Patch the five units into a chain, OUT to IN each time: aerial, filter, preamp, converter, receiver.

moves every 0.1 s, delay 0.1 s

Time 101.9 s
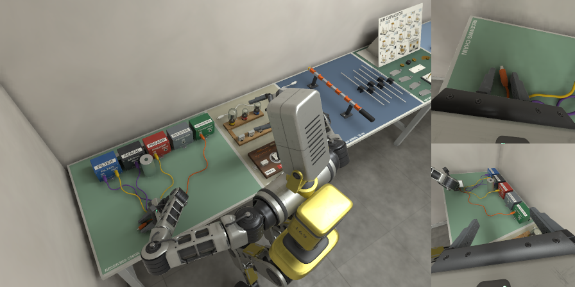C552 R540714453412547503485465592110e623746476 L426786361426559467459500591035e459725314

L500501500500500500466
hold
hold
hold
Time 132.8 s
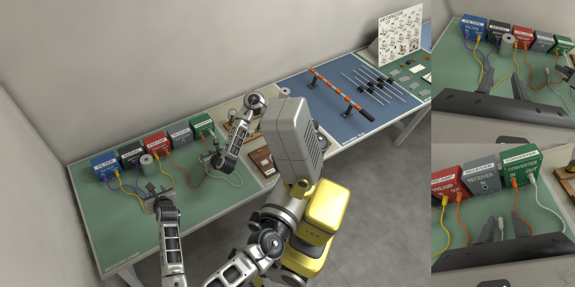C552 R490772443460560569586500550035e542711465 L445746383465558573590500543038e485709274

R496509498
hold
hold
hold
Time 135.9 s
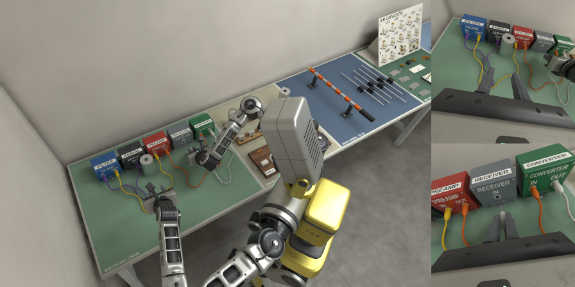C552 R472776455459558571587500550013e540714463 L445746383465558573590500543038e485709274

R489507515
R494505510
R498503504
hold
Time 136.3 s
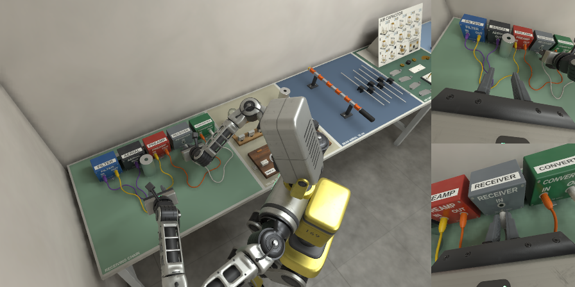C552 R467779462459557571587500550013e540716463 L445746383465558573590500543038e485709274

hold
hold
R499500502501499499500
R497499505
R496499506
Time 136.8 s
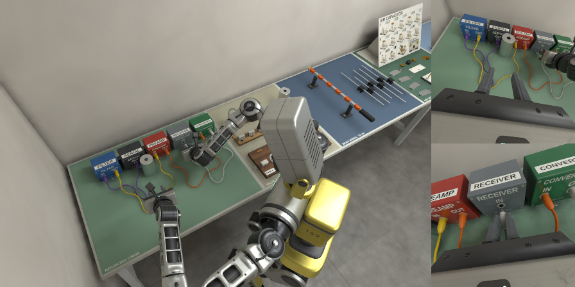C552 R466779462459557571586500550013e540716463 L445746383465558573590500543038e485709274

R497500506
R497500506
R497500506
R497500506
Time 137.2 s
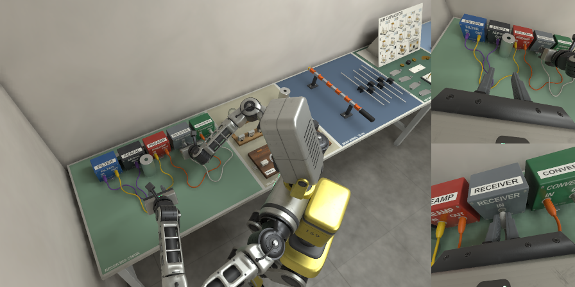C552 R465779464459557571586499551013e540716464 L445746383465558573590500543038e485709274

R496501507
R495501508e499499499
R495501509e499499499
R496501508e500498500
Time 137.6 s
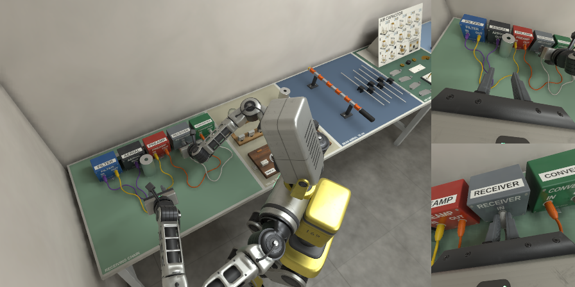C552 R464779466459558571586499551013e540716464 L445746383465558573590500543038e485709274

Re501500501
hold
hold
R497501505
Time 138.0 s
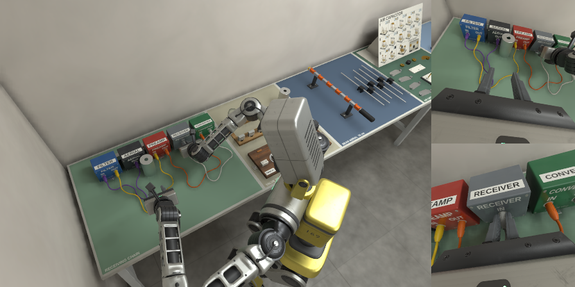C552 R464779466459558571586499551013e540715464 L445746383465558573590500543038e485710274

R498501503
R500501501
R500501499
R501501499
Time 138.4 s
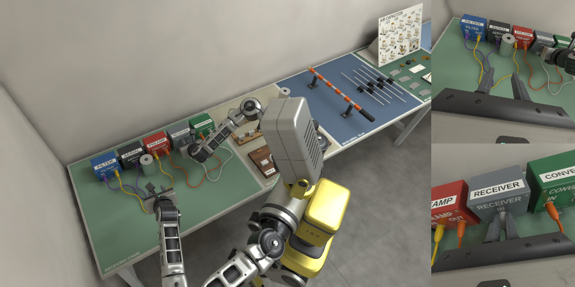C552 R464779466459557571586499551013e540715464 L445746383465558573590500543038e485709274

hold
hold
R501501499499500500531
hold
hold
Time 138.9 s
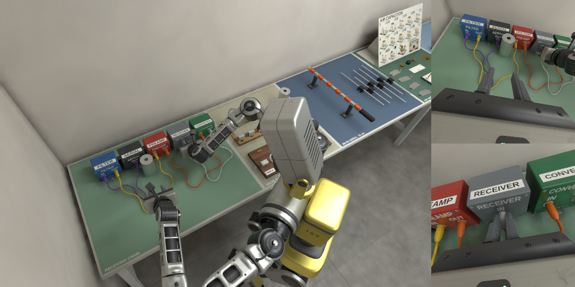C552 R464779466458557571586500551021e540715464 L445746383465558573590500543038e485709274

hold
R501495497
R505487491
R509477483
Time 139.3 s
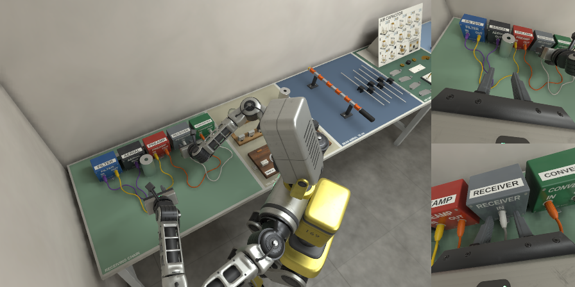C552 R464779466459557571586500551044e540715464 L445747383465558573590500543038e485709274

R513470478
R515467475
R515466474
R515467473
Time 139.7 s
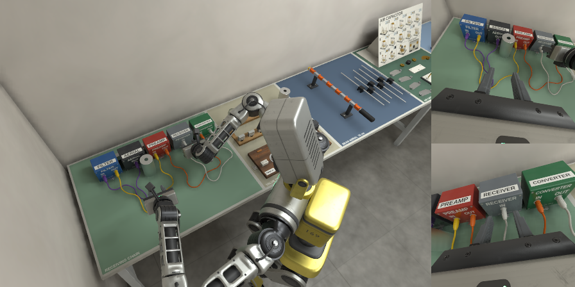C552 R470767457458557570586500551044e541708464 L445746383465558573590500543038e485709274

R515467472e499480493
R514470475e499480492
R512474478e499480491
R510480483e500478490
